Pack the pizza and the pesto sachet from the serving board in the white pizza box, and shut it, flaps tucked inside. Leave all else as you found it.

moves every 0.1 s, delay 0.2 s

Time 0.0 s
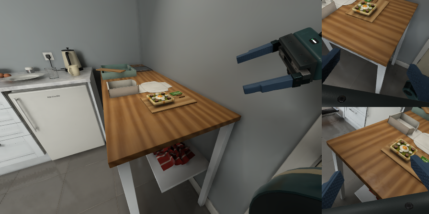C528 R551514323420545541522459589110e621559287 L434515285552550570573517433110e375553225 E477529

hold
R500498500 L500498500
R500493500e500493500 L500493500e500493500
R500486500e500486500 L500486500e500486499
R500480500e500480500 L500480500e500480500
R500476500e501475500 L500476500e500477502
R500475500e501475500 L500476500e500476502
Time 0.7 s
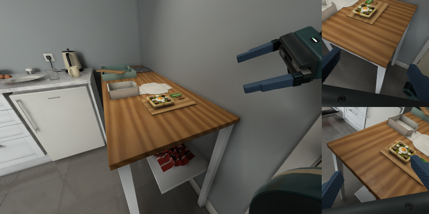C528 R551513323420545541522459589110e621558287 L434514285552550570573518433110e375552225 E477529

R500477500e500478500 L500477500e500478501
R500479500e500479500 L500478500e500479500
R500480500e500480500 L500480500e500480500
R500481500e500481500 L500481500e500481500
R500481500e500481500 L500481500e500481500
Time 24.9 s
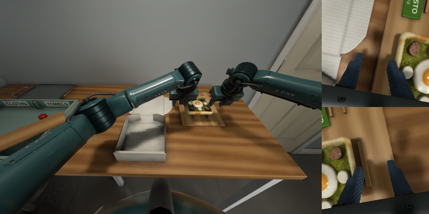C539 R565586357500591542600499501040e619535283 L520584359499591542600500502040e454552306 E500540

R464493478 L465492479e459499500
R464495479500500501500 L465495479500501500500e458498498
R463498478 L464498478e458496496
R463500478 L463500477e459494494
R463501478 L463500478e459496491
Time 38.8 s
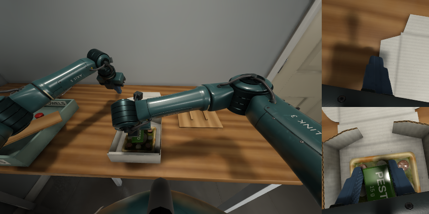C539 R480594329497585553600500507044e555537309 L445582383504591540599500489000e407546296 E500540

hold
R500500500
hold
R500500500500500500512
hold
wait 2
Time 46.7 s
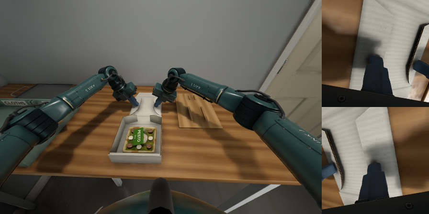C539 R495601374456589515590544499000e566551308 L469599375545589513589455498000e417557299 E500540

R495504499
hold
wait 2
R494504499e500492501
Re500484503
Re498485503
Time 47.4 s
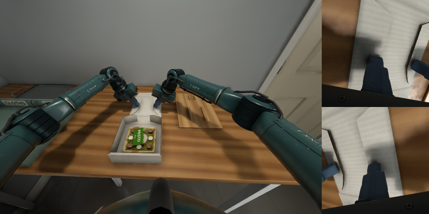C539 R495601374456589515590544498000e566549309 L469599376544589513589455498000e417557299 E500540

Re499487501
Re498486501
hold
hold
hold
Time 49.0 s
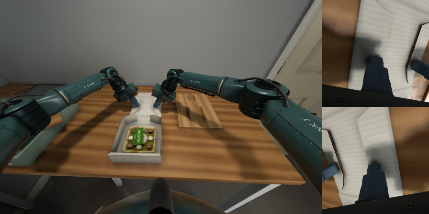C539 R495600374456589515590544499000e566539310 L469598375545588513589455498000e414549300 E500540

R502468499500500496500 L497469500500500506530
R508474499498504500500 L492475502500500510500
R514483500495508506500 L489486503499500513500
R517487501494510509500 L488495505497501516500
R517486501494510509500 L487498507496501516500
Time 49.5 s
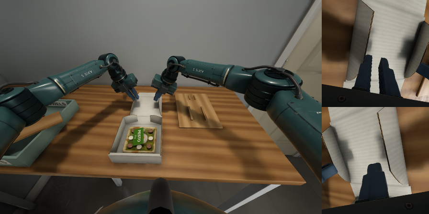C539 R497588373456589514589545492000e570533309 L467586376532594513595468499022e416540302 E500540

R517485500493510510500 L487500508494501516500
R517486500493511510500 L488501509494501516500
R518486501494511510500 L492502508495501513500
R517486501494510509500 L494501505496500509500
R514488500494509508500 L496500502498500505500
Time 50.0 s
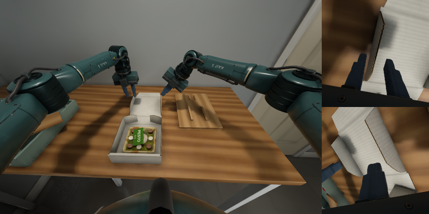C539 R507580374443581514575558469000e583533306 L460586379504600502600496499030e435534307 E500540

R511491500495507506500
R506496500
R502499500499501501500
R500500500 L500501500
hold
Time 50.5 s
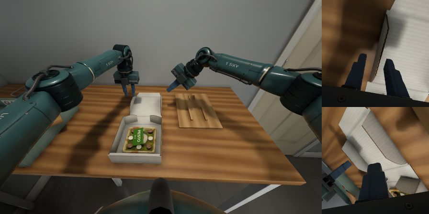C539 R512576374438577515566562457000e589533305 L459586380500600500600500499030e440534308 E500540

R500500501500500501534 L500501500
R500499501498503503500 L500506500
R500498501495506506500 L501513500
R500496502492508509500 L500520500
R501495503490510511500 L500523500500500500484
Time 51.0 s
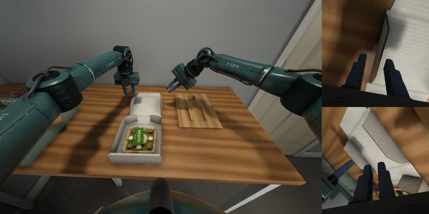C539 R512575374434574515561563452019e589534304 L459589380500600500600500499030e440535308 E500540

R501495502489511511500 L501519500
R501495502489510511500 L501513499500500500473
R500495502489509512500 L500506500
R500495502488509512500
R501495503488508512500 L500501500
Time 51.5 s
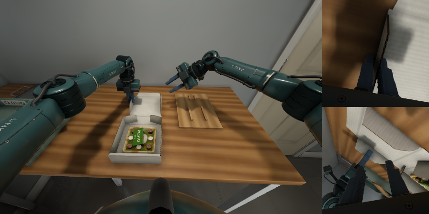C539 R512572375423562514536561430034e592538303 L460598380500600500600500499003e440540308 E500540

R501495503488508512500
R500496502487508511500
R500495502487507511500
R501495502487506512500 L500499500503501500500
R501495502486506512500 L500497499506501500500
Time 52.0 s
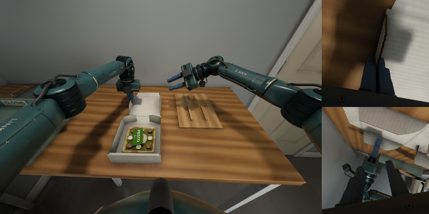C539 R512570377413547514511547413034e593543302 L459598380500600500600500500002e440540308 E500540

R500495502486505511500 L499493498511501499500
R500495503486504511500 L499491497515501499500
R500495502486504511500 L499489496518501499500
R500495502486504511500 L499489494518500500500e459491486
R501495502485503511500 L499489493519500500500
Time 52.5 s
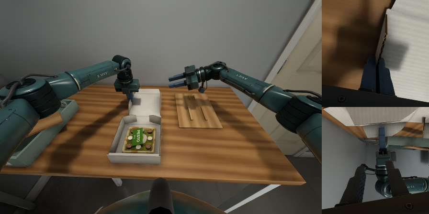C539 R513567378406531512495523403034e592548302 L460593379500598521600500499002e420537303 E500540

R501495503485503511500 L499490493519501499500
R500495503485503511500 L499491492519501499500
R500496502485502511500 L499491491518501500500
R501495503485501511500 L499492490518501500500
R501495503484500511500 L499493489519501500500
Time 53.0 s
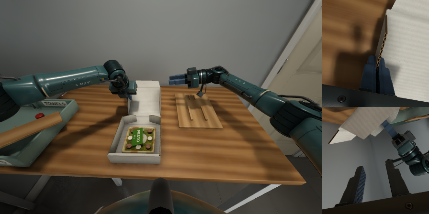C539 R513564379402514512487492401034e590552302 L460586375500585553600500499002e404534295 E500540

R500495502484499511500 L499494489518500500500
R500495503485499511500 L499495488517500500500
R500495503485499511500 L499496488518501500500
R501496502485498510500 L499497487517501500500
R501497502488498508500 L499499490513500500500e491507492
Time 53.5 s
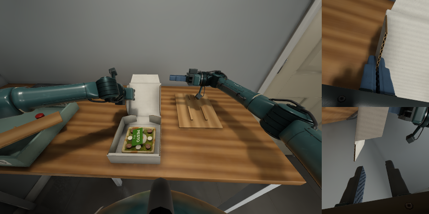C539 R513561381400497509493461408034e585555303 L459580368501561579600500499002e394538288 E500540

R500497502491499506500 L499502494507500500500
R500499501495499504500 L500503497503500500500
R500500501
hold
hold
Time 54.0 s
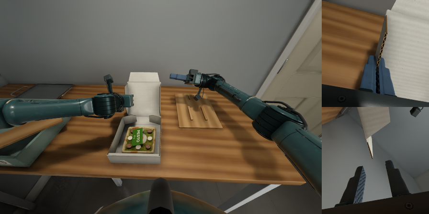C539 R514560381401488508500448415034e582556304 L459579365501550587600500499002e392540286 E500540

R493501501500500500484
R486502501
R480502502
R477502503
R474502502
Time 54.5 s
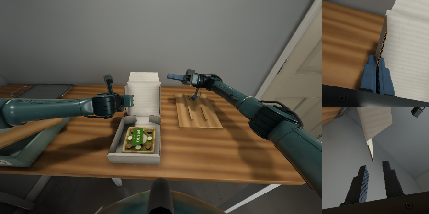C539 R508560381401488508500448415018e578557305 L459579365501550587600500499002e392540286 E500540

R475502502
R481502502
R486501502
R493501501
hold
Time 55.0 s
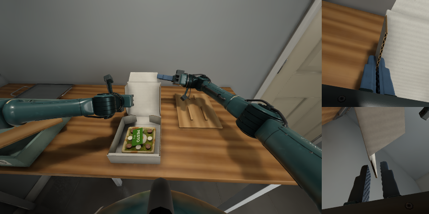C539 R497561382401488508500448415018e570556306 L459579365501550587600500499002e392540286 E500540

hold
R500500500499500500482
hold
hold
hold
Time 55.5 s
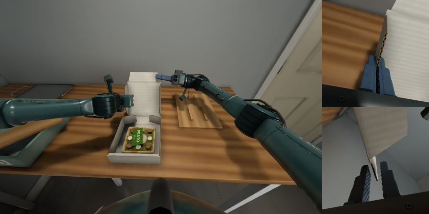C539 R496561382401488508500447415009e570557306 L459579365501550587600500499002e392540286 E500540

hold
hold
R500500500500500500500
hold
R500500500501500500500 L500504500499501500524
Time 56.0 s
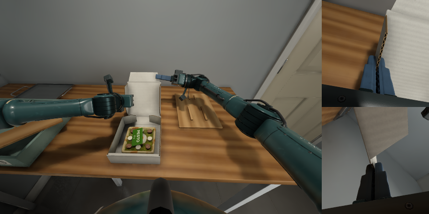C539 R496561382401488509499447415002e570557306 L459579365501549587600500499002e392540286 E500540

R500500499505500500500
R500499498510499500500 L500503500500500500500
R500499496514499500500 L502499498
R500498495517500500500 L504497495
R500499495519500501500 L508494491
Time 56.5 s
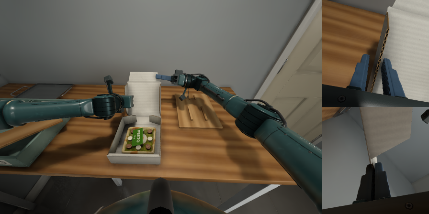C539 R496560382401488507498459409002e570557306 L460580365501550587600500499026e392540286 E500540

R500499495519500501500 L512491487
R499500495519500500500 L513489483
R500500495519500500500 L514489480499500500540
R500500496519500500500 L520499483497500501540e514496512
R500500496519501500500 L526511489495500501540
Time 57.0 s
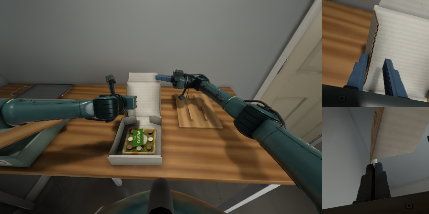C539 R496560379401487502499493400002e569557306 L466575357501550586600500499030e394539288 E500540

R500501496518501501500 L525519493495500500540
R500501496518500501500 L520523493496500500534
R499501495519500500500 L513523493497500500500
R500501495519500500500 L509520494
R501502496519500501500 L505515494
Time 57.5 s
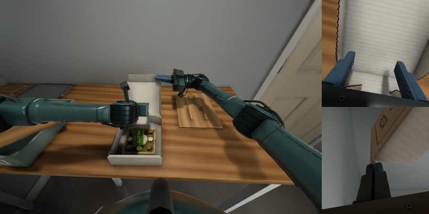C539 R496560377401487497499528404002e569557306 L478584352501557582600500499075e404543295 E500540

R500502496518500501500 L501511494
R499502496518500500500 L500509494
R500502496519500500500 L500508494e501501500
R500503496519500501500 L500507493
R500503497519500501500 L500508491
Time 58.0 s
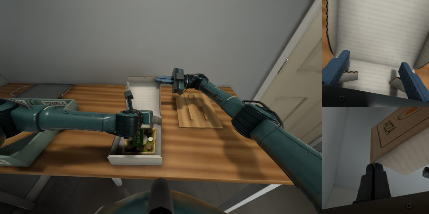C539 R496561374401490493500560420002e568557306 L479590350501556583600500499081e405546295 E500540

R500503497518500500500 L500507491
R500503497518500500500 L501506491
R500503498515500500500 L501506494
R500502498511500500500
R500497496
